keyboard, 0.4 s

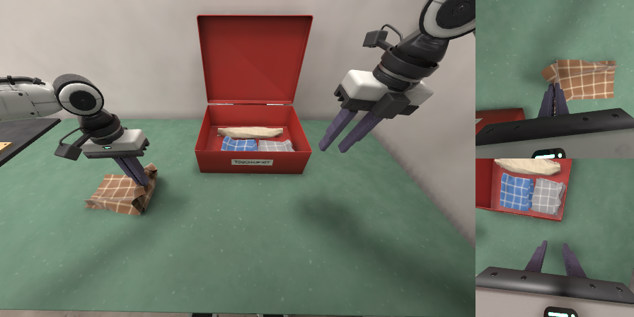R 234 268 305, -11 98 14, 99 11 0, 40. L -281 396 294, 3 100 -1, -100 3 -3, 4. Base. Head 0 46. Camera 1281, 0 72 70, 100 0 0

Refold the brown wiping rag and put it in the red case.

L> a23 r13 w4 e2 l4 x4
